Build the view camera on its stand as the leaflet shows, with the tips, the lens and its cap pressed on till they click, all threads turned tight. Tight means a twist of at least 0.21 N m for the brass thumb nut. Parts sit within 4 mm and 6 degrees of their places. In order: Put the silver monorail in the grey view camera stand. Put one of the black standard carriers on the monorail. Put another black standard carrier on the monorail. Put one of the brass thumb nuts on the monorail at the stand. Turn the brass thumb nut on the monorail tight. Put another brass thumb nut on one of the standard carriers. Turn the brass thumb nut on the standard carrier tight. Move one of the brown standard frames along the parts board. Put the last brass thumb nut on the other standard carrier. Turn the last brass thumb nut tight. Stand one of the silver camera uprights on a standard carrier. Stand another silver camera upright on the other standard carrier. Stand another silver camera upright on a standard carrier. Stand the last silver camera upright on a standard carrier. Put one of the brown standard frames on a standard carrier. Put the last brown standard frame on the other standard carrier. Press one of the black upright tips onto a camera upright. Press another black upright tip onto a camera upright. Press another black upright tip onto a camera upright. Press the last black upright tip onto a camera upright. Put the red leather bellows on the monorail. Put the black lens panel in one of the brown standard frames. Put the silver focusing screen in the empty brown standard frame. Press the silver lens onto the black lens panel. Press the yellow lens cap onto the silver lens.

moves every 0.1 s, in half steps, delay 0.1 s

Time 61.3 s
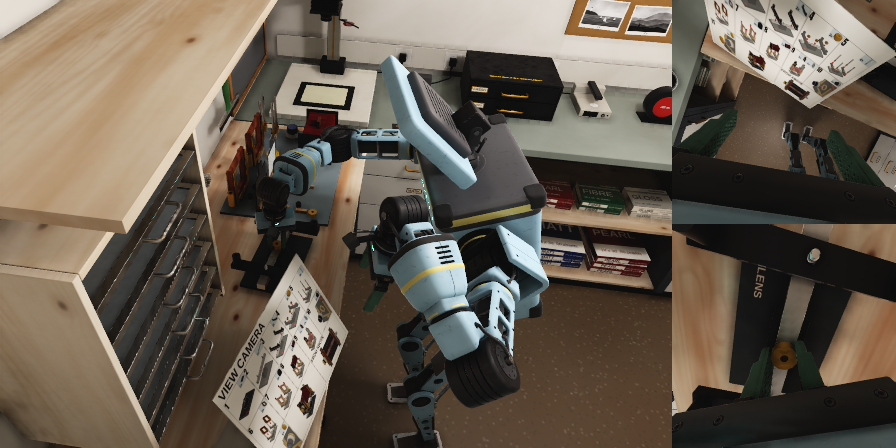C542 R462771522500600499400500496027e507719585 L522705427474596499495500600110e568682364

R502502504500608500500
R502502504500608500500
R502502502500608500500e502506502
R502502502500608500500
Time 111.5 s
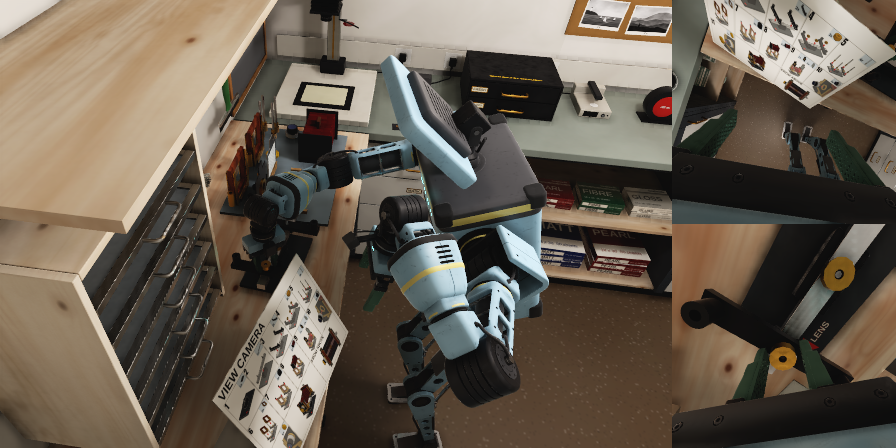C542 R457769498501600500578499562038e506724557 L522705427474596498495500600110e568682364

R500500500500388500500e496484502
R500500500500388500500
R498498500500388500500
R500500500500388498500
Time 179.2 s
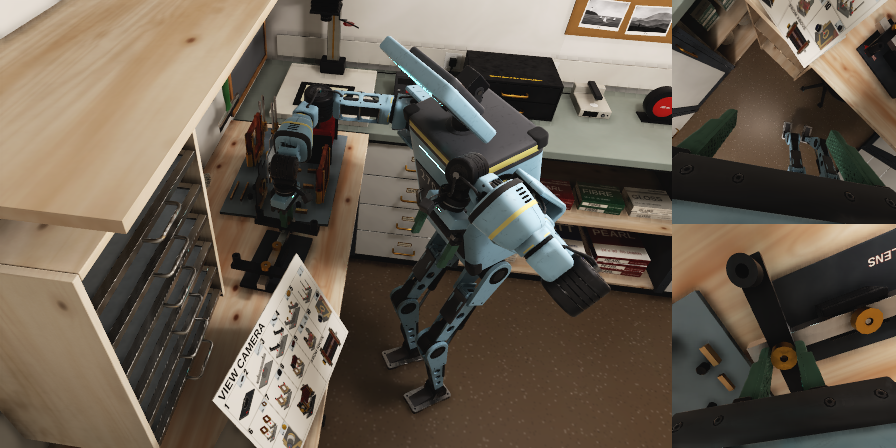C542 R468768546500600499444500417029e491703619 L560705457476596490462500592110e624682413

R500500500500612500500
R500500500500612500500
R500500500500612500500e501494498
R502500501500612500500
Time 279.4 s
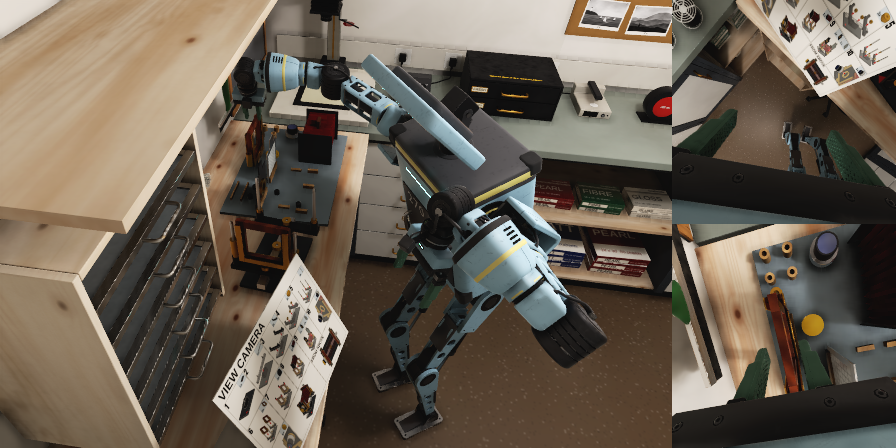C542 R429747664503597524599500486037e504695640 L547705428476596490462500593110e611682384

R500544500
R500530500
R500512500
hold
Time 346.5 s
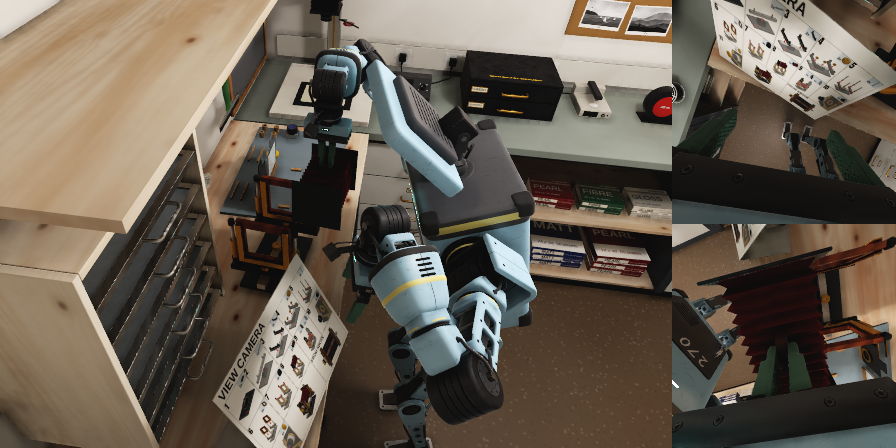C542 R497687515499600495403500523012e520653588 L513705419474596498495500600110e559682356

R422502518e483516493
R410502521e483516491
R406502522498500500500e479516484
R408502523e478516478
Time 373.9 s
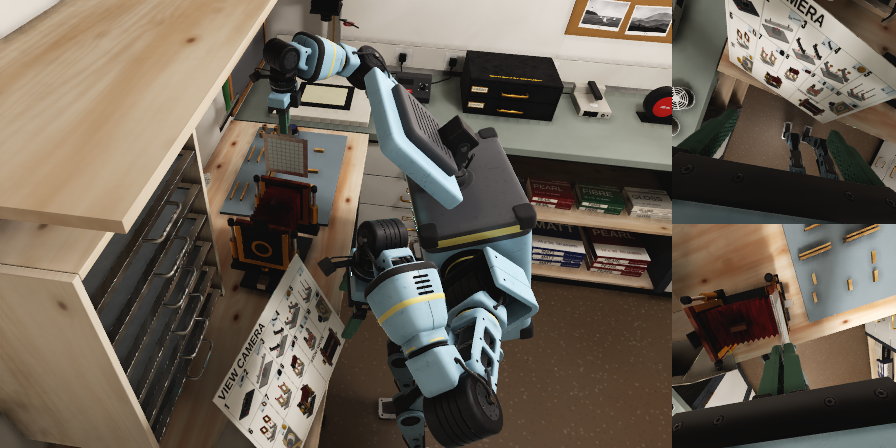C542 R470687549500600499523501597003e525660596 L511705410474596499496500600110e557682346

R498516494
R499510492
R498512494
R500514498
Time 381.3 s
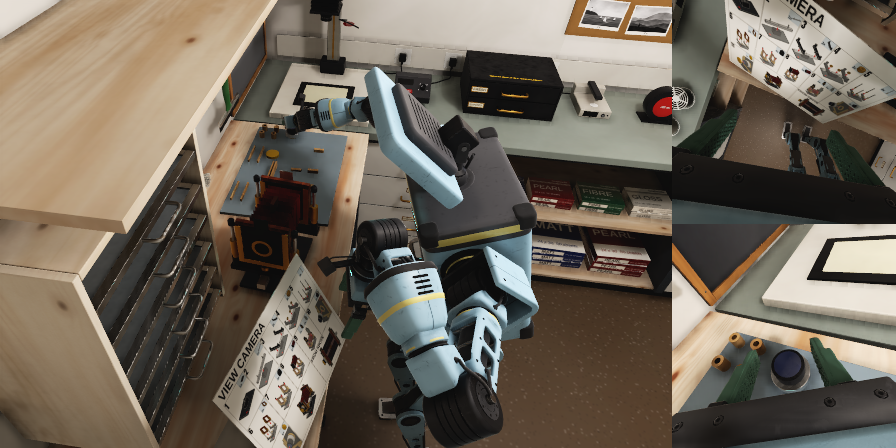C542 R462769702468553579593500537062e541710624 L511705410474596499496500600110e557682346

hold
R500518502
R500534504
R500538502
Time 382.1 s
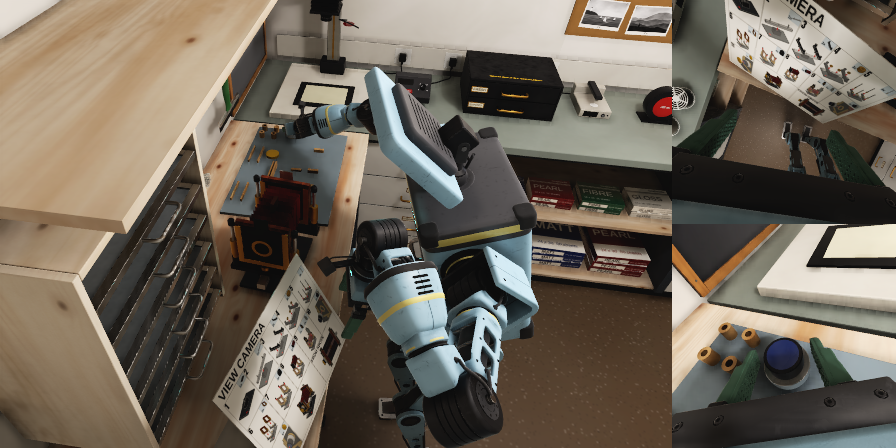C542 R462777702468553579593500537062e538715621 L511705410474596499496500600110e557682346

R500500500500500500460
R500500500500500500460
R500500500500500500460
R500500500500500500460
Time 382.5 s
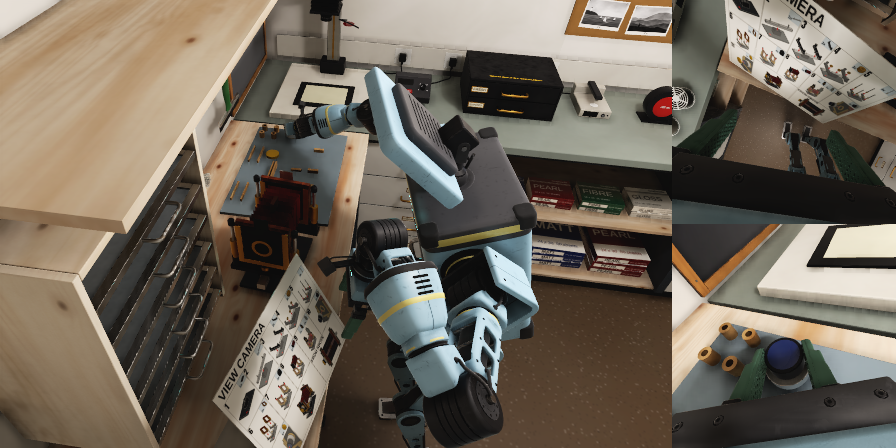C542 R462777702468553579593500537043e538715621 L511705410474596499496500600110e557682346

R500496500500500500490
R500480500500500500490
R500460500500500500490
R502442494502498494500
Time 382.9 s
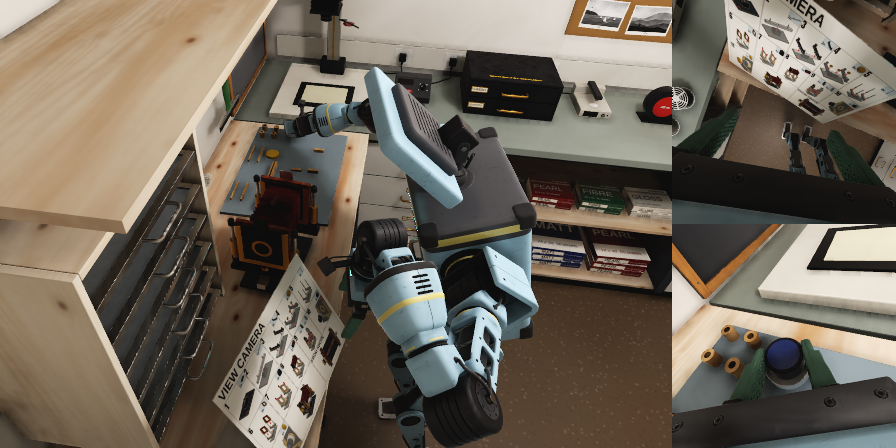C542 R461774702468553579593500537043e538714622 L511705410474596499496500600110e557682346

R503430484503494486500e531460516
R504426470506488478500
R505428460506484472500
R506434452506482470500
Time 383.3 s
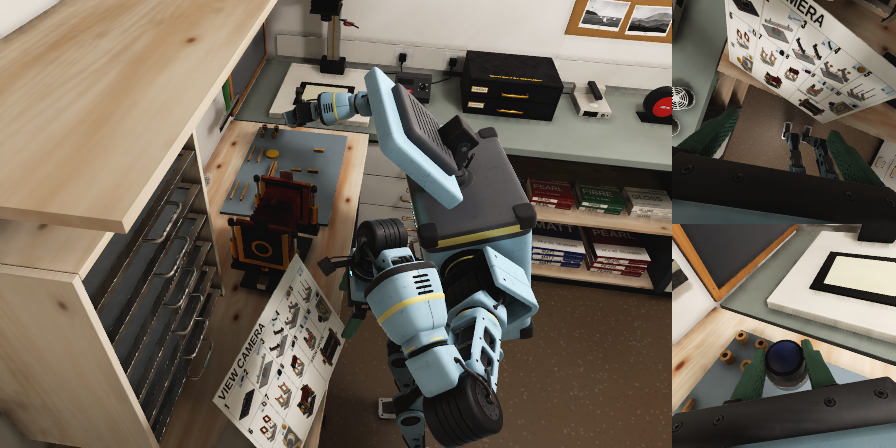C542 R463758696470555578588485545042e548705627 L511705410474596499496500600110e557682346

R506438442506482468500
R507440432506480468500
R508438424506480468500
R508438416506482468500
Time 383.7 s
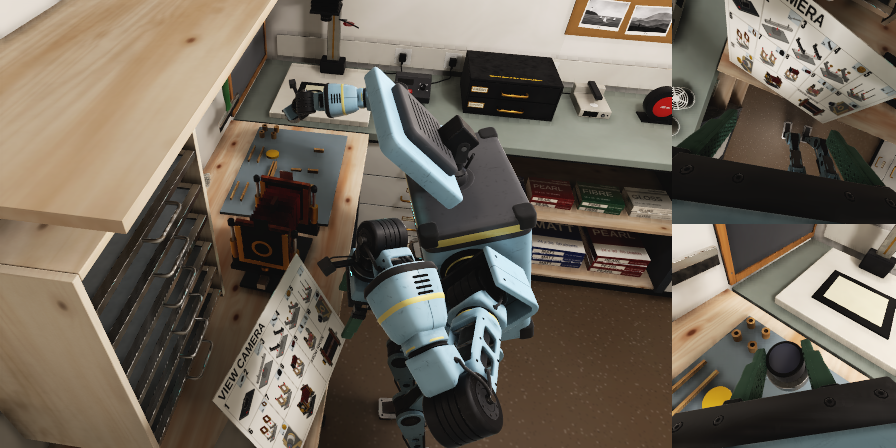C542 R464744682472559576574463556042e555703629 L511705410474596499496500600110e557682346

R509440410506482470500
R509442406506482472500
R511446405504482474500
R511448403504484474500
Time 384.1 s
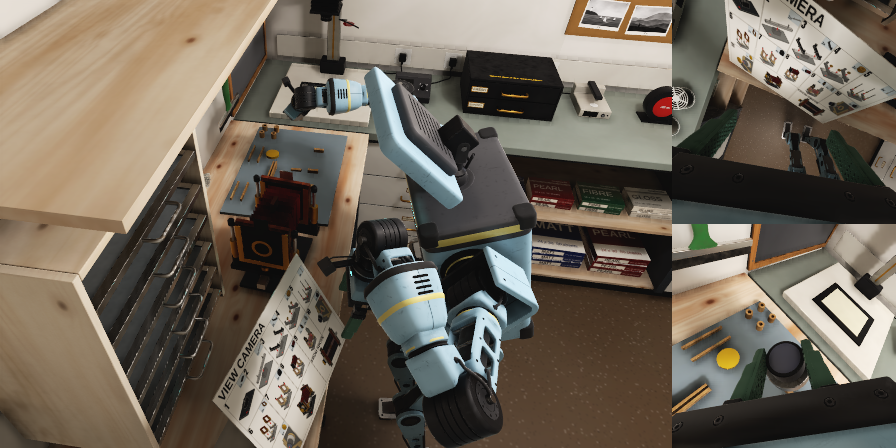C542 R467732661475562574557447563042e557701629 L511705410474596499496500600110e557682346

R509450402504486476500e482476497
R509454400504486478500e479472492
R510454398504486478500e473472490
R510456396504486478500e465470485
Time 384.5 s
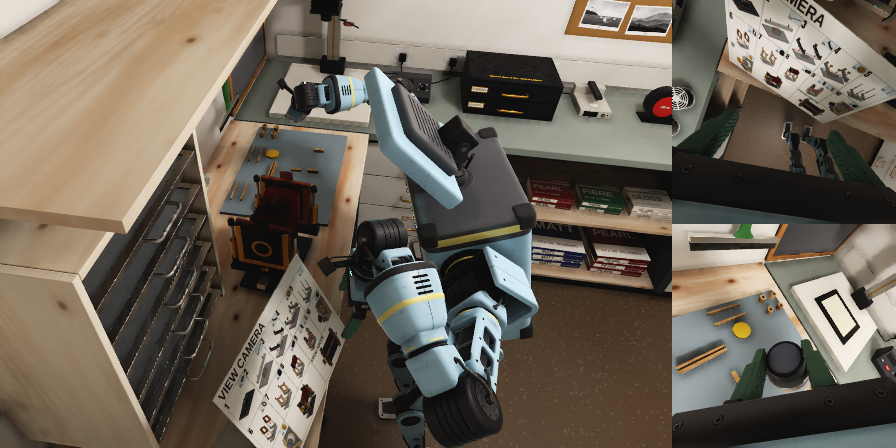C542 R469721640477564573539437567042e553696628 L511705410474596499496500600110e557682346

R510456398501486480500e461466483
R510458398501486480500e459462479
R509462400501488482500e454460474
R507466410501490486500e462446471 Le502500500
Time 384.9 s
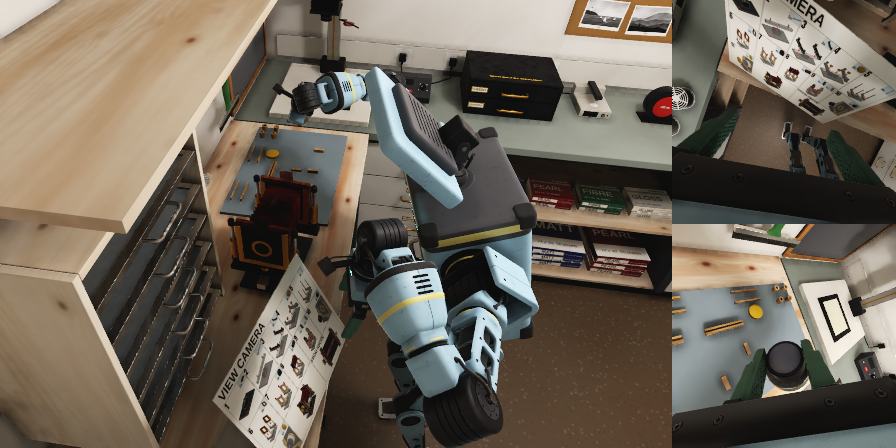C542 R471712618478566572523432570042e544688623 L511705410474596499496500600110e557682346

R505474428501492488500e474438470
R505484460501496492500e484460479
hold
R500502500
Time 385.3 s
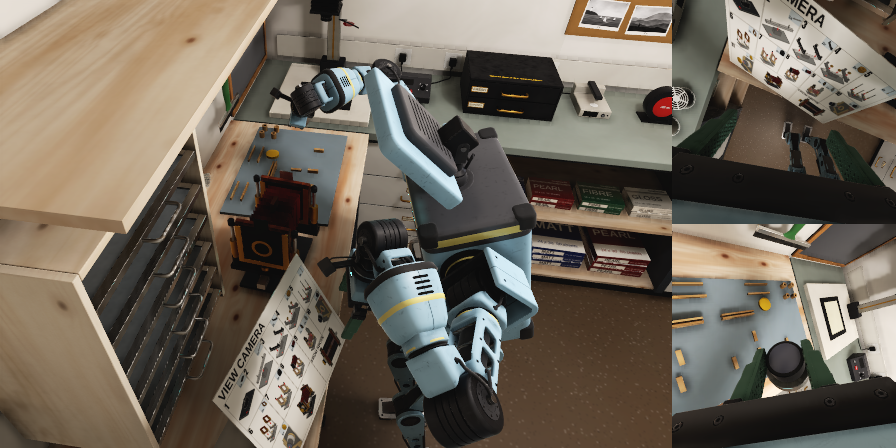C542 R472708608479567571516431570042e541680619 L511705409474596499496500600110e557682346

hold
hold
hold
R500500498
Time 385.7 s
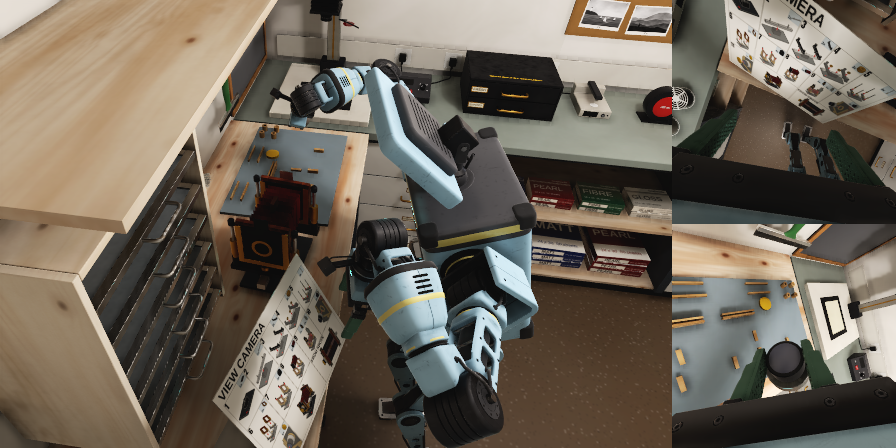C542 R472708608479567571516431570042e541680619 L511705410474596499496500600110e557682346

hold
hold
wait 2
B498504501
B495508503
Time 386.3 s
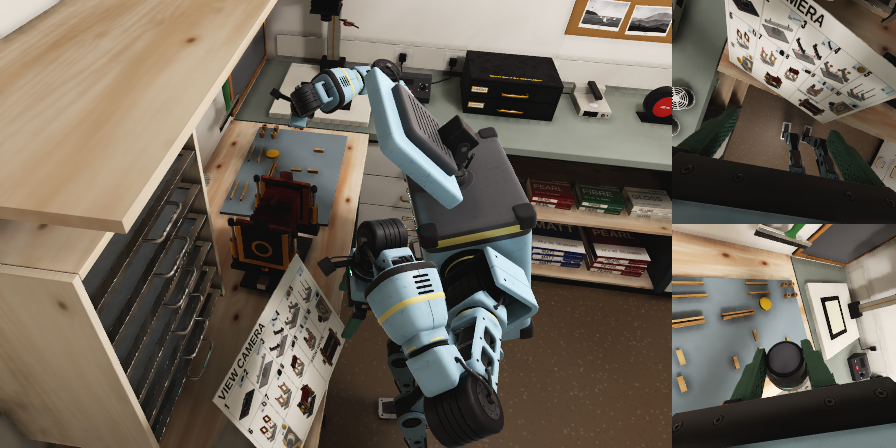C542 R472709608479568571516431571042e541680619 L511705409474596498496500600110e557682346

R502496496502500500500 B493513505
B491517506
B489521507
B487524509
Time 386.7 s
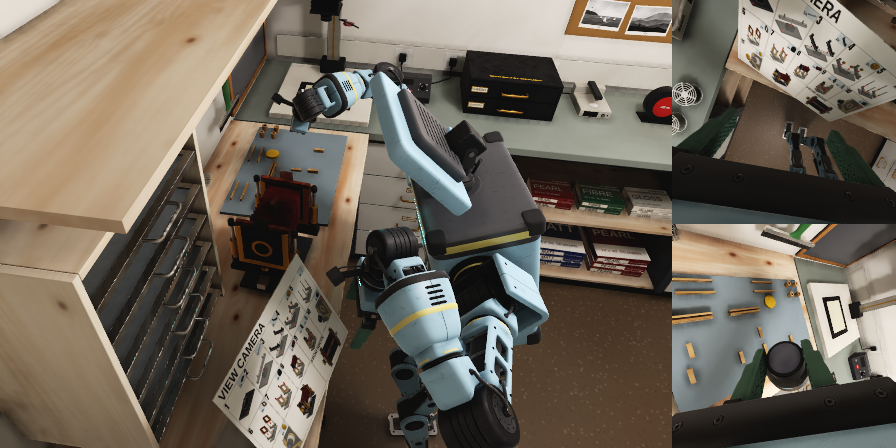C542 R474709598478567571515430570042e543680611 L517705401474596498494500600110e564682339

B486527510
B484530511
B483532512
B481534513
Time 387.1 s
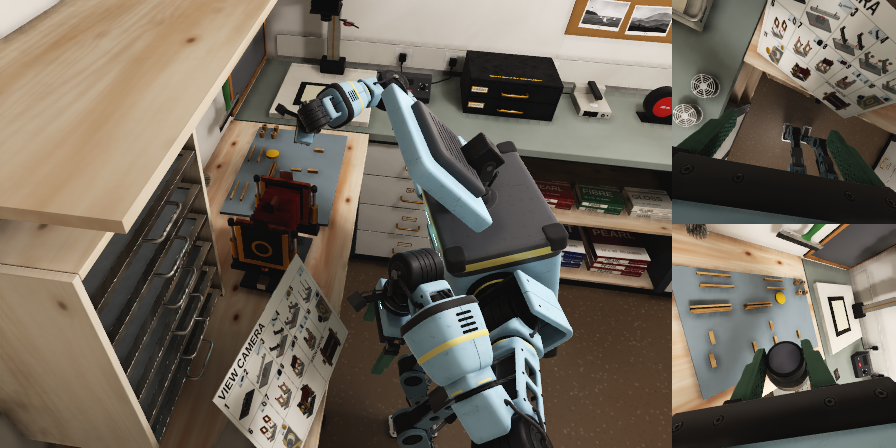C542 R477709584476567570513430571042e545680601 L526705388474596497491500600110e573682329

B481535513
B480537513
B480537513
B480537514
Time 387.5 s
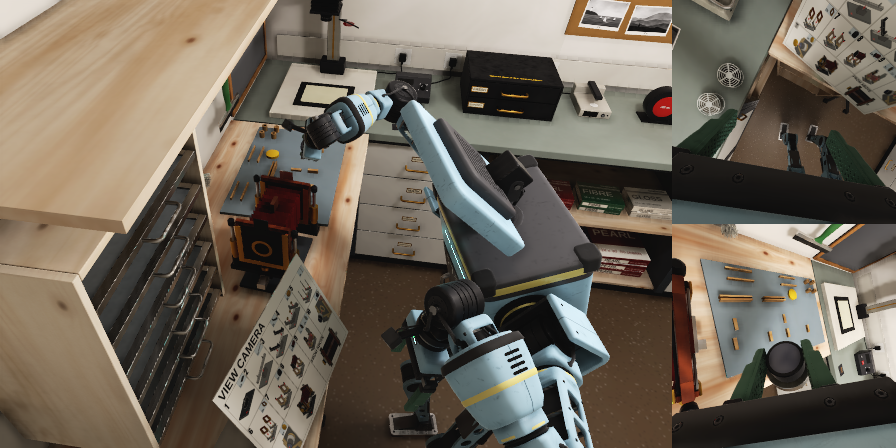C542 R484708562473567569509430571042e551680580 L541705368474596496487500599110e593682309

B480537514
B480536513
B481535512
R500500500 B482533512
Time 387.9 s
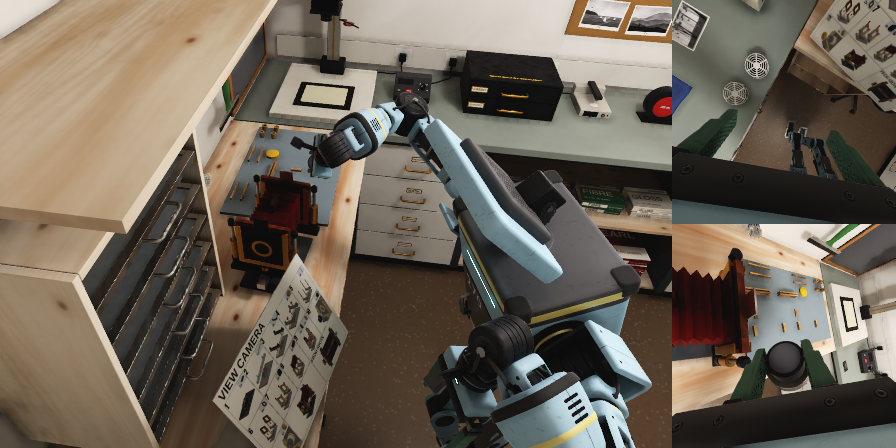C542 R490708542470567568507430571042e557680562 L556705351474596495483500598110e609682294

B484530511
B485527510
B487525509
B489522508
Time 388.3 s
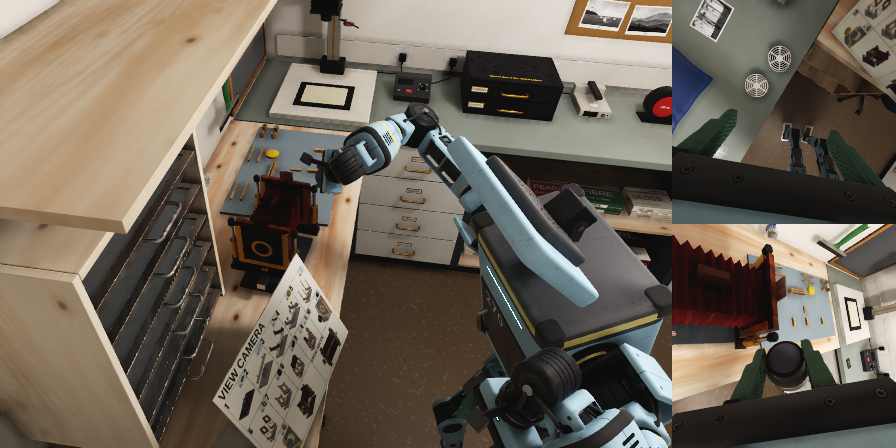C542 R496709527468567567504430572042e562680549 L567705338474596494479500598110e623682283

B490518507
B492514505
B495510503
B497505502
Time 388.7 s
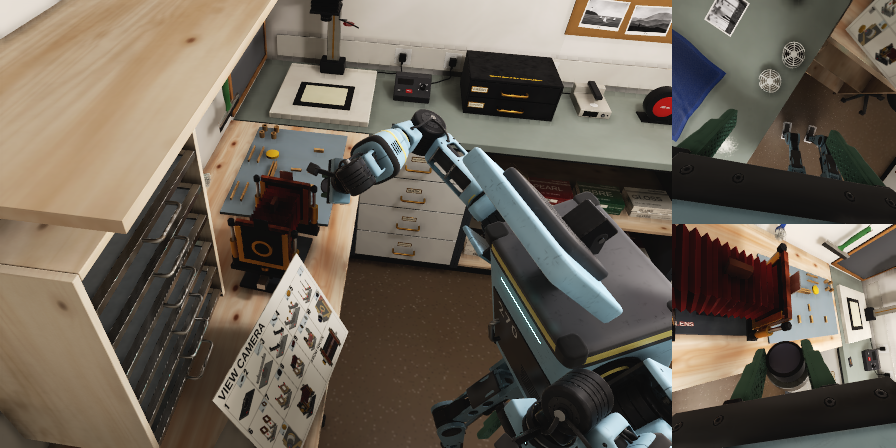C542 R499708519467567567503430572042e565680543 L574705331474596494478500598110e630682277

hold
hold
hold
hold
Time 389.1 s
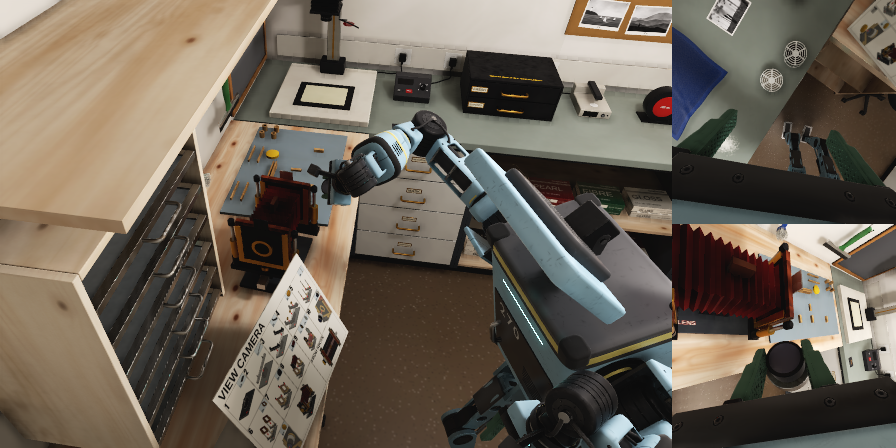C542 R499709519467567566503430572042e565680542 L574705331474596494478500597110e630682277

hold
R483500477502496494500
R465502453503492488500
R449504435506488485500
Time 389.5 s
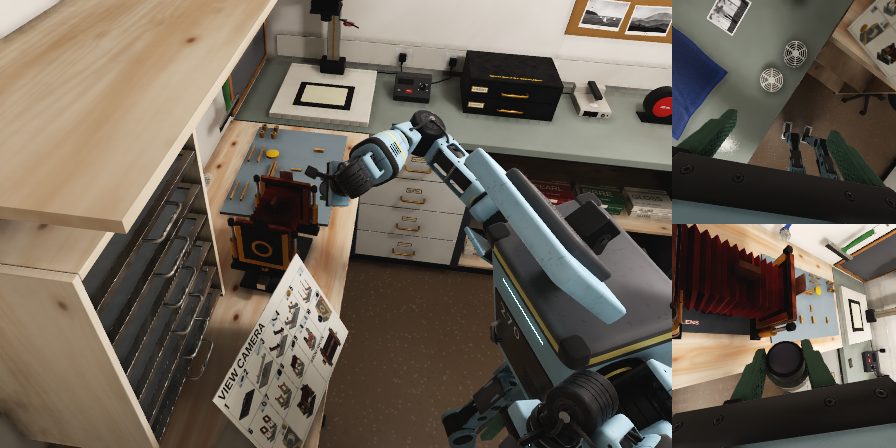C542 R497709515467568566500430571042e563679541 L574705331474596494478500597110e630682277

R439504426507484481500
R436504421506482479500e445472417
R438504420506480479500
R438504422506478477500
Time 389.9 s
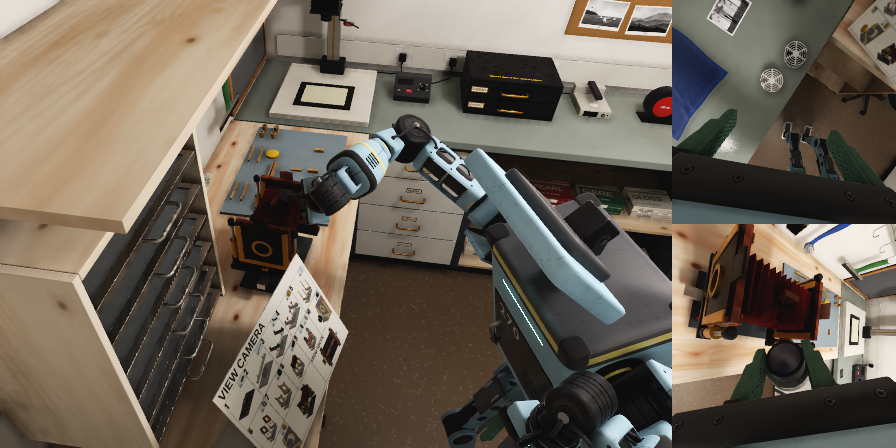C542 R482710497470570565478429566042e548672520 L574705331474596494478500597110e630682277

R436508421507478475500
R436510421507476473500
R435512423508474471500
R440512428508472469500
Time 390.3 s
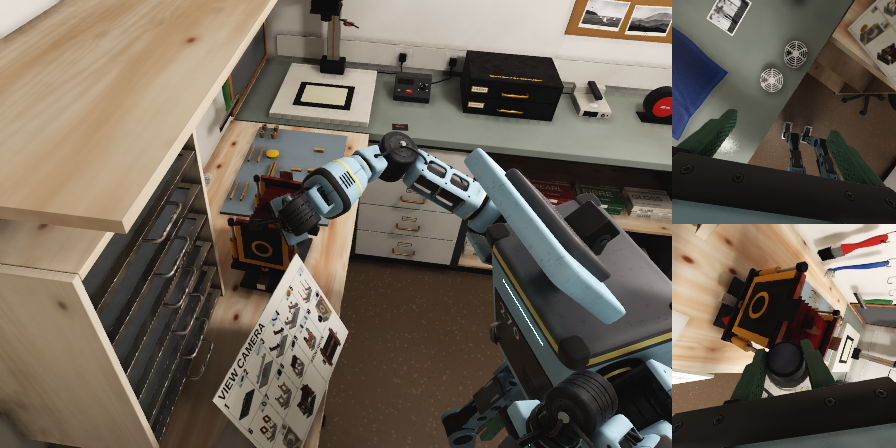C542 R468712480474573563452434557042e538674498 L574705331474596494478500597110e630682277

R443512433509470467500
R452514446508470469500
R461516461506470470500
R466516470506472470500
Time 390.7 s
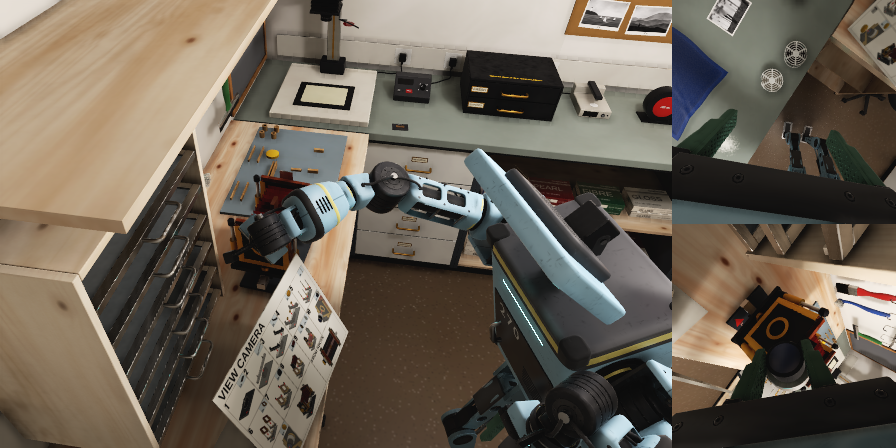C542 R457716467478576561426447540042e534680476 L574705331474596494478500597110e630682277

R472526480505472472500
R478548498507472473500
R486568521506478479500
R495580542e488520553
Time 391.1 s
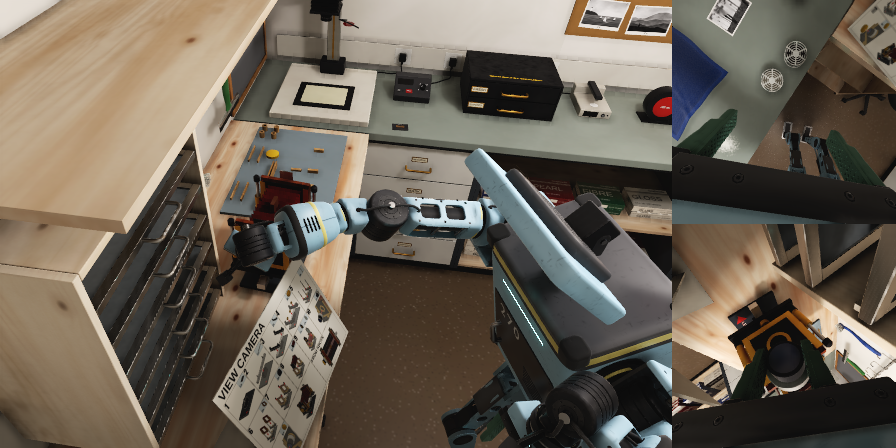C542 R453727466482578560410462522042e532689467 L574705330474596494478500597110e630682277

R500578554501498498500
R503576550
R504566540
R504552532
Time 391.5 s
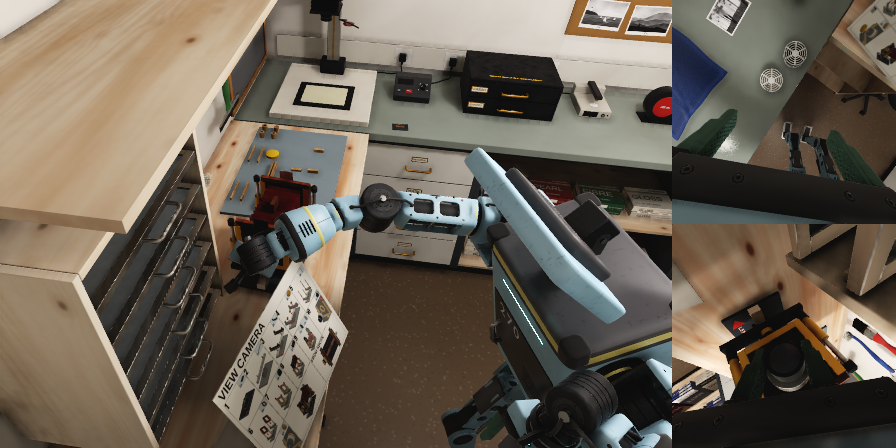C542 R453743477482578560410462521042e531693480 L574705331474596494478500597110e630682277

R503534521
R501514511
hold
hold
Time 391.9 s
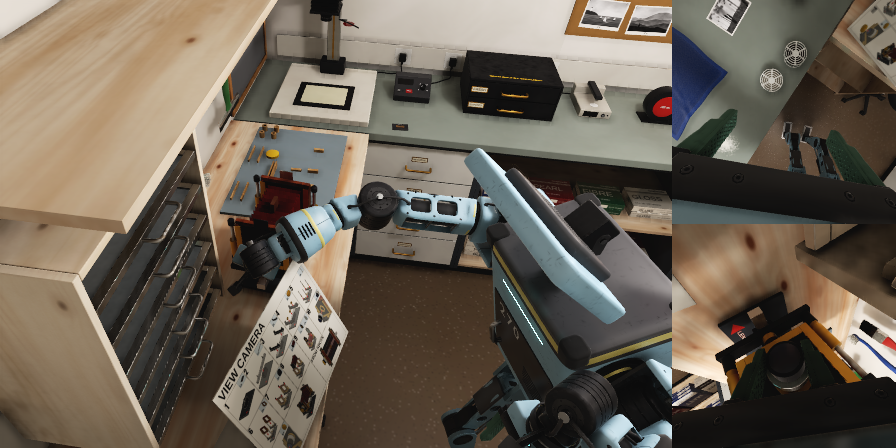C542 R453748480482578560410462521042e530695483 L574705331474596494478500597110e630682277

hold
R500500506
R503498513498500499500
R504498516
R503498513
